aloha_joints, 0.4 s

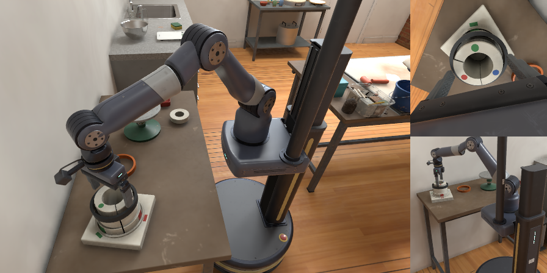R joints -34 51 52 0 77 158, 549 326 143, 0 0 -100, 82 -57 0, 110. Torso joints 515. Base. Camera 357 750 700, -11 -75 -65, -99 12 3
[-0.589, 0.894, 0.900, -0.002, 1.345, 2.762, 1.00, 0.515, 0.000, 0.000, 0.000]

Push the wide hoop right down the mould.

[-0.585, 0.920, 0.889, -0.002, 1.331, 2.757, 1.00, 0.515, 0.000, 0.000, 0.000]
